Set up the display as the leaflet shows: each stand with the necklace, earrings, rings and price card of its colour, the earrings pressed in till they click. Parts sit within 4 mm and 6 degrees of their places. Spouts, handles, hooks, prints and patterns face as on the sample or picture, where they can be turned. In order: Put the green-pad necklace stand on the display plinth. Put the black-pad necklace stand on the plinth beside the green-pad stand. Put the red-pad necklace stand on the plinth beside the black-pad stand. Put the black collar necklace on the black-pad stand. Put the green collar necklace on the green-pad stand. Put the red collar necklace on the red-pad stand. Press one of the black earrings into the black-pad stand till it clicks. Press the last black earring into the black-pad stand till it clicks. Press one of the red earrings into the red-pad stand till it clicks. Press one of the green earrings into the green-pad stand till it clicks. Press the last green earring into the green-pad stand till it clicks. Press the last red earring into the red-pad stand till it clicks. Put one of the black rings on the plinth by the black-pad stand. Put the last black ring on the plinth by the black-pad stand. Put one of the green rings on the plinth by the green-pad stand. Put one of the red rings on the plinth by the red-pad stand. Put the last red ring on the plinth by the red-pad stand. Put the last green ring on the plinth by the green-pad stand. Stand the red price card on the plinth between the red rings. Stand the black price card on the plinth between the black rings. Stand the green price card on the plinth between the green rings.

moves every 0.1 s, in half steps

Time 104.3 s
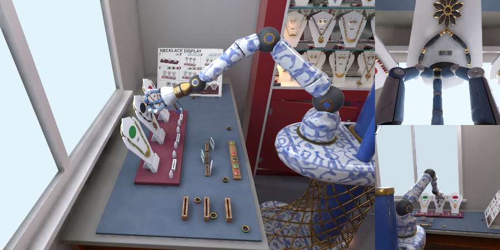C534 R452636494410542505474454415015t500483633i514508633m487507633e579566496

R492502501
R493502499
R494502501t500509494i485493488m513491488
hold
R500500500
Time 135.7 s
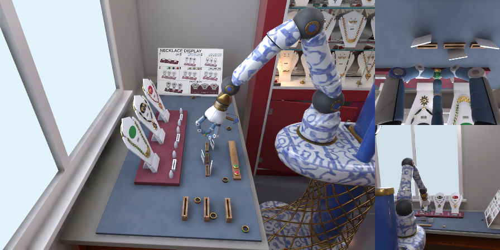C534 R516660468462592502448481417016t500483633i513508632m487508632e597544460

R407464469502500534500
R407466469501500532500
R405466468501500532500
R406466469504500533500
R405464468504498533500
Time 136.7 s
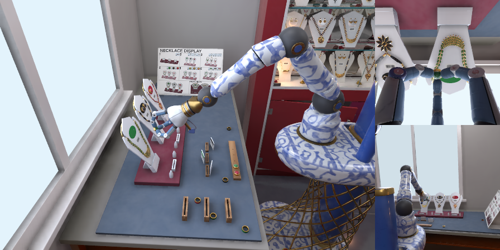C534 R464640451417556505467459415016t500483633i513508632m487508632e583556449

R416472474503500531500e461542486
R435478476502498525500e468538488
R456486484501500517500e479528492
R478490494e488514497
R493496499500500504500e496504500
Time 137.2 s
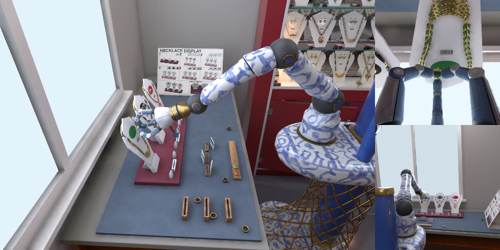C534 R451635446410543505473455415016t500483633i513508632m487508632e576564446

Rt500510493i489492491
hold
R498502501
R493504499
R488504497499498498500
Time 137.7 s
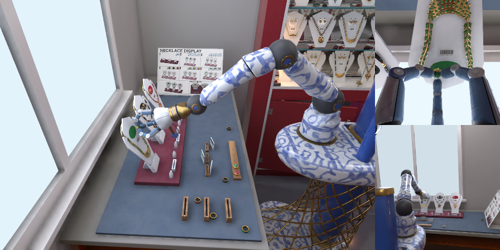C534 R450636446409542505474454415016t500483633i513508632m487508632e576564446

R488504497
R491504500
R492504501
R494504501
R496502500
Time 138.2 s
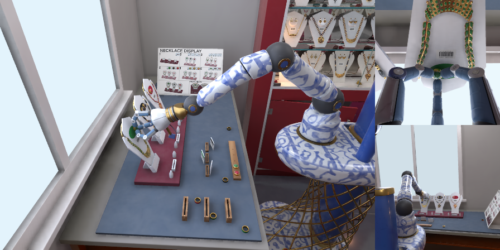C534 R448637446410543504474454415016t500483633i513508632m487508632e574567446

hold
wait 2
R494502501
R489504500
R492504501
hold
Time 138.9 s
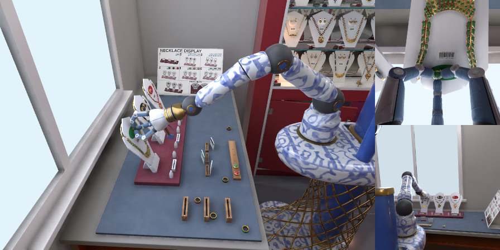C534 R446637446410543504474454415016t500483632i513508632m487508632e573568446

hold
R502500499
R504498500
R504498500
hold
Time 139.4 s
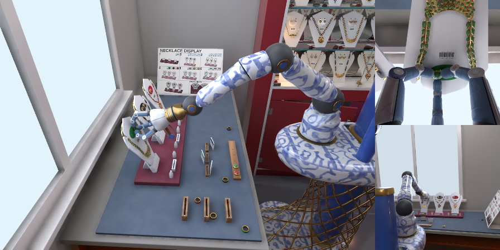C534 R447637446410543504474454415016t500483632i513508632m487508632e573568446

hold
hold
R500500500t500505497i494495496m506495496
Rt500499500i499500500m501500500
Ri501501500m499500500
R500500500t500498500i502501500m498501500
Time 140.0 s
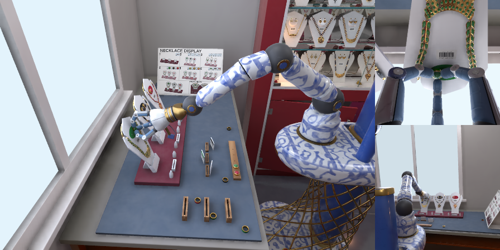C534 R447637446410543504474454415017t500483632i514508632m486508633e573568446

Rt500497500i503501500m498501500
Rt500496500i504502500m496503500
hold
R504498500m497502500
R522490499t500497500i504502500m496502500
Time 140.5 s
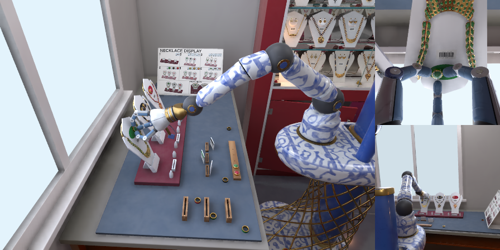C534 R448637446410543504474454415026t500478632i518510632m482511632e573567446

R543484499501500497500i503502500
R568490496500500489500
R583504494498502481500
R592520495499502472500
R596532495498500466500
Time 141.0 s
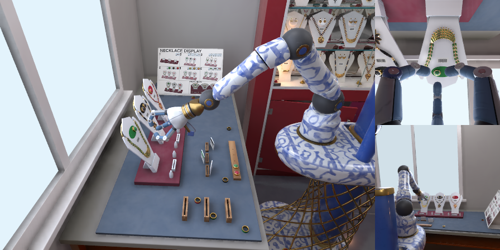C534 R468638444417556504467458415032t500476632i521512632m479512633e585556444

R594536496497500464500
R594538496497502464500
R596538495497502464500
R596538495497500464500
R596538495497500464500
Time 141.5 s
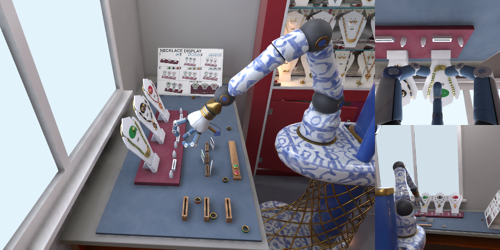C534 R494649443439579503456469416032t500476632i521512632m479512633e596549441

R595538493497502464500e530490478
R595538493500502465500
R595538493500500465500
R594538496497500464500
R594538496497500464500
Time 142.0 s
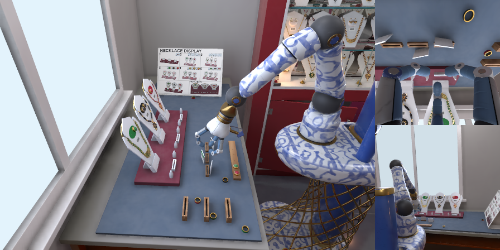C534 R518658442463593502448481416032t500476632i521512632m479512633e602546438

R594538496497500464500
R593536494497500464500
R589536494498502466500e500504489
R580532493499500468500e496508486
R563524494499500474500
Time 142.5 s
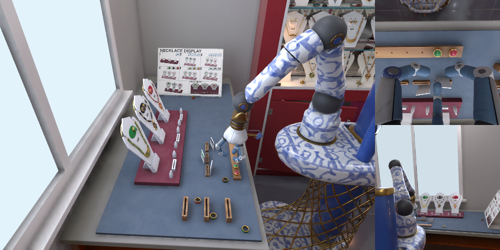C534 R543668440492600500445496417032t500476632i521512632m479512633e603546437

R543518499499500483500
R522510499499500492500
hold
hold
R498502501
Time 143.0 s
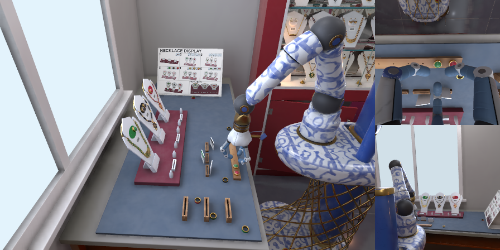C534 R549671440499600500445500417032t500476632i521512632m479512633e603546436

R500514500
R500528500
R502536499499500498500
R501538502
R500534500500500500500
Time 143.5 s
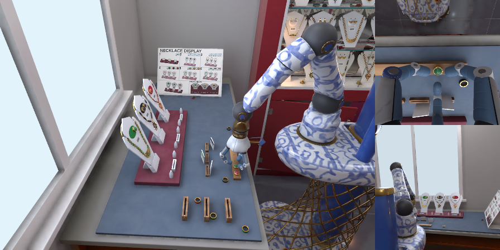C534 R549679440501600500444500417032t500476632i521512632m479512633e597550435

R500526500
R502514499
hold
hold
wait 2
Rt500504500i498499500m502499500
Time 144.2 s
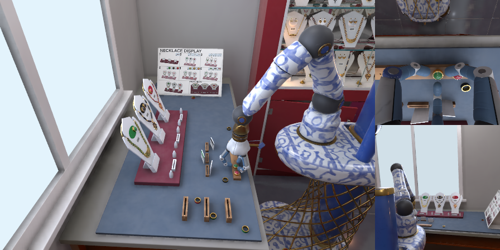C534 R549682440500600500444500417032t500476632i521512632m479512633e595552435

Rt500506500i496497500m504498500
Rm504498500
Rt500504500i496498500m504497500
Rt500503500i496498500m504497500
Rt500503500i496498500m504497500
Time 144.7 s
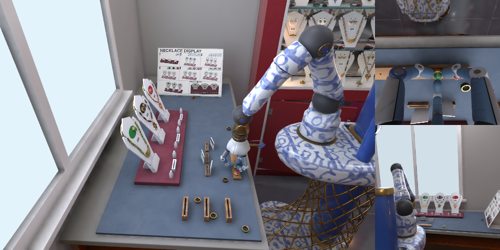C534 R549682440500600500444500417018t500484633i515509633m485508633e595552435

Rt500503500i496498500m504498500
Rt500504500i496498500m505498500
Rt500501499i497498498m503499498
Rt500505496i492495494m508495494
Rt500509493i487492490m512492490
Ri487492489m513492489
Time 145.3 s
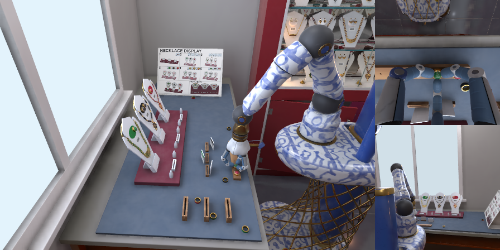C534 R549682440500600500444500417016t500484633i514508633m486508633e595552435

Rt500510493
hold
hold
R500486500
R496468502
R485454500501500506500
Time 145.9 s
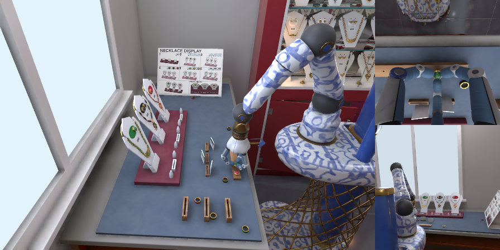C534 R549679440500600500444500417016t500484633i514508633m486507633e597550435

R465446500501500513500
R436450500503500521500e523488497
R411458498502500530500
R400462496502500534500
R399462499503500536500
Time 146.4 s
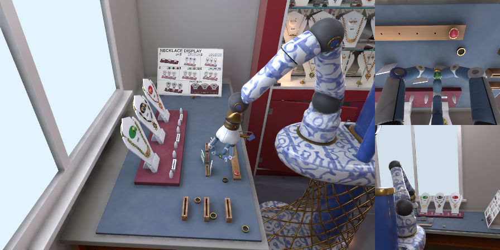C534 R530666439479598501446489417016t500484633i514508633m486507633e601547436

R399460499503500536500
R399462499503500536500
R399462499503500536500
R399462499503500536500
R399462499501500537500
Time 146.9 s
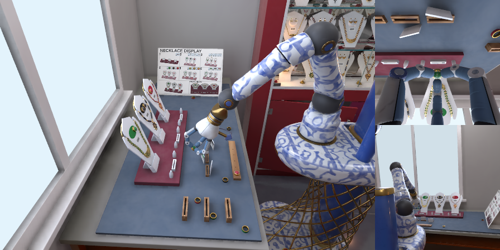C534 R502655439450586503452475416016t500484633i514508633m486507633e597550435

R397462499501500537500
R399462499503500536500
R398462497503500536500
R396462498504500538500
R397462499502500539500
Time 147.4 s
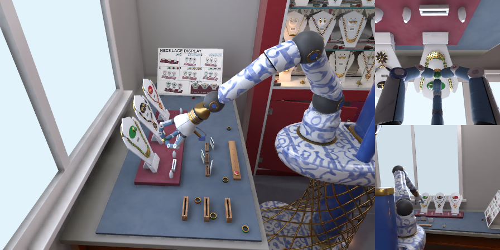C534 R473644438425566505462463415016t500484633i514508633m486507633e588557435

R401464498501498537500
R408468499502498534500e454538514
R428476501502500525500e463534510
R452484499502500519500
R476490500500500511500
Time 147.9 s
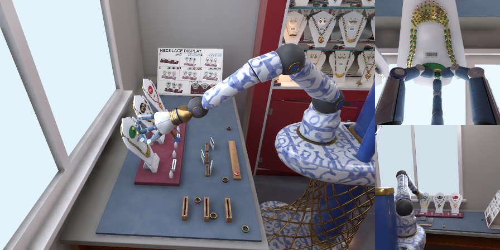C534 R452636438411545505473456415016t500484633i514508633m486507633e578566437

Rm513492490
R500500500
hold
R498502501
R493502499
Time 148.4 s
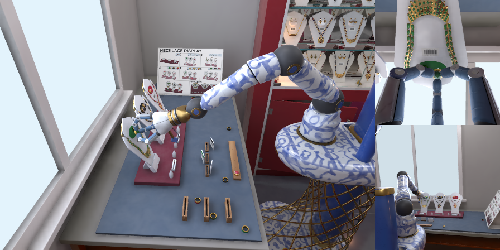C534 R451636438410543505473455415016t500484633i514508633m486507633e577567437

R488504497501500502500
R488504497
R491504500
R494504501
R494502501
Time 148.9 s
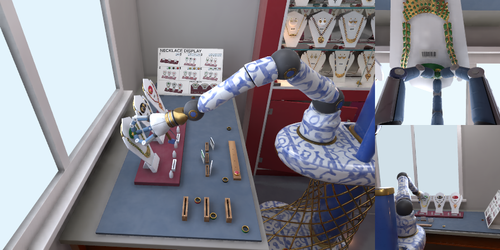C534 R448637437410543505474455415016t500484633i514508633m486507633e575570436

hold
R498500501
hold
hold
R494502501
R490504502
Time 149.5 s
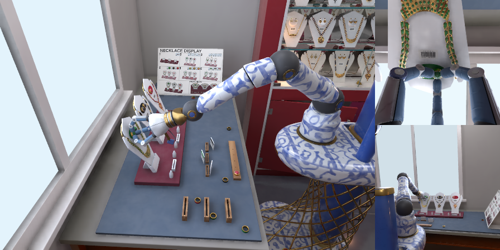C534 R447637437410542505474455415016t500484633i514508633m486507633e575571436

R492504501
hold
hold
R500500500
R504498500
R504498500
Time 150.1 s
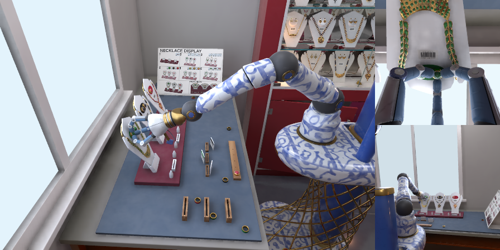C534 R446637437410542505474455415016t500484633i514508633m486507633e574571436

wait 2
Rt500510492i487492490m512491490
Rt500508494i490494493m509493493
R500500500t500503498i496498498m503498498
Rt500499500i501500500m500501500
R498500501i501501500m499501500
Rt500497500i502501500m498501500
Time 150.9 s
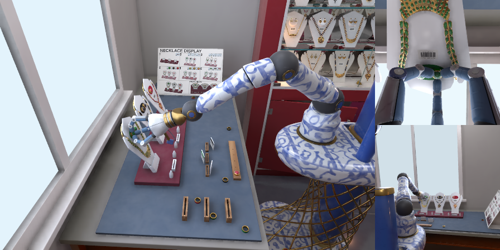C534 R446637437410542505474455415016t500483633i514508633m486508633e574571436

Rt500496500i504502500m496502500
Rt500496500i504503500m496503500
Ri503502500
R504498500
R522492499t500497500i503502500m497502500
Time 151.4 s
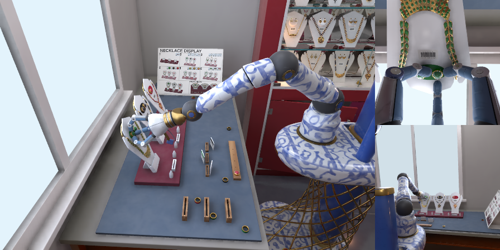C534 R447637437410542505474455415026t500479633i518510633m482511633e575570436

R542484497499500498500
R564490496498500490500
R581504495498500481500
R592518495499500474500
R595530493497500469500
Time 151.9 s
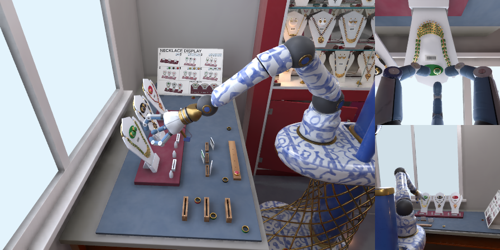C534 R465637436415553505469458415032t500476633i521512633m479512633e586559435

R595536493497502464500
R593538494497502464500
R595536493497500464500
R596538495497500464500
R595538493499502463500
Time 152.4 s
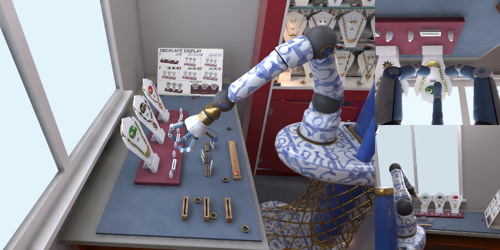C534 R491648434435576503457467416032t500476633i521512633m479512633e597551432

R594538491499502463500e532494479
R593538492497500464500e527494486
R593538494497500464500e520492491
R595536493497500464500e515492495
R594538491497500464500
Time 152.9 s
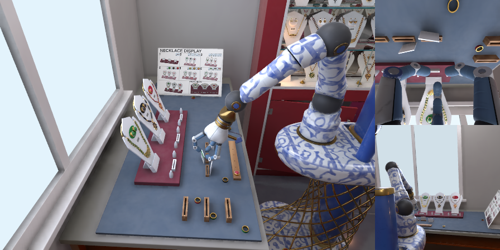C534 R517658432462593502448480417032t500476633i521512633m479512633e604549429

R593538494499500463500
R593538494499500463500
R591536493498500466500
R583534494497500469500
R563526494498500475500
